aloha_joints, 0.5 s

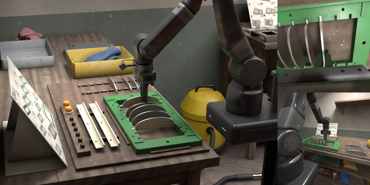R joints 2 31 103 0 46 -3, 463 -83 931, 0 0 -100, 0 -100 0, 5. Torso joints 469. Base. Camera 968 1551 1625, -26 -89 -36, -96 28 0
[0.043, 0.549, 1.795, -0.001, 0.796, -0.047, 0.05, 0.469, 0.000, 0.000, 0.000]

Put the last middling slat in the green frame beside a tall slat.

[0.042, 0.576, 1.805, -0.001, 0.759, -0.046, 0.00, 0.469, 0.000, 0.000, 0.000]
